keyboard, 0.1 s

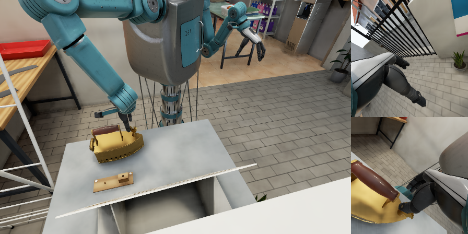R -200 507 557, 0 100 0, -24 0 97, 47, tips 15 15 124, 21 76 125, 4 77 125. L 376 377 928, 0 100 0, -87 0 49, 96, tips 15 12 123, 21 -106 124, 4 -106 125. Base. Camera 618, -1 65 76, 100 1 0

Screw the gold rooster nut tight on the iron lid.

R> d5 w6 q1 x3
